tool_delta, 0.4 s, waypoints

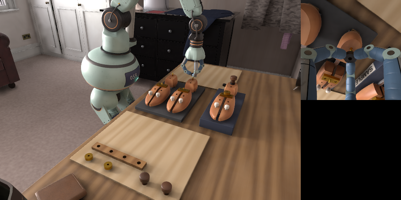R 215 440 1028, 0 100 0, 88 0 -48, 17, tips 0 -18 132, 14 7 133, -14 8 132. Base. Camera 538, 0 49 87, 100 0 0

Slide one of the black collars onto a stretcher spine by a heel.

R500502504501500500486t500501499i495499498m505498497 B499500500
